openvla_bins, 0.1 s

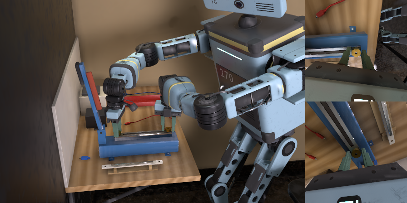R -149 129 1371, 2 90 43, -18 43 -88, 33. L 67 115 1393, 1 90 44, 98 7 -16, 33. Base. Camera 811, -1 -90 -44

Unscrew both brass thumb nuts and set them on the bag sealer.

129 128 128 128 161 144 76 128 128 128 128 161 144 76 128 128 128
